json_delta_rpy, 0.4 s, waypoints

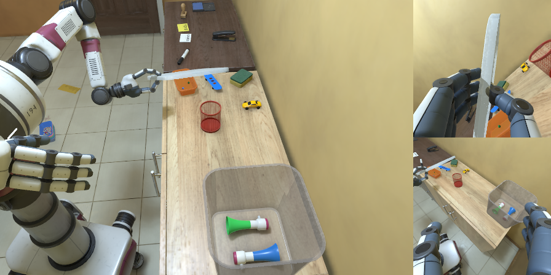R 399 -110 515, 47 64 -61, 87 -47 17, 126, tips 0 -75 145, 23 74 147, 0 74 147, -23 74 147. L 324 541 207, 86 49 17, 39 -39 -83, 0, tips 0 9 145, 23 -8 146, 0 -8 146, -23 -7 147. Camera 711 -366 903, -14 66 -74, 98 20 -1

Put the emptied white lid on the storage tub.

{"right": {"position": {"x": -0.2, "y": -0.1, "z": 0.1}}, "left": {"position": {"x": 82.9, "y": -118.3, "z": 23.0}, "rotation": {"roll": 9.2, "pitch": 0.3, "yaw": -5.1}, "thumb": {"thumb_x": 0.0, "thumb_y": -23.1, "thumb_z": -11.0}, "index": {"index_x": 0.0, "index_y": 22.0, "index_z": -13.2}, "middle": {"middle_x": 0.0, "middle_y": 18.7, "middle_z": -10.4}, "ring": {"ring_x": 0.0, "ring_y": 20.2, "ring_z": -10.8}}}
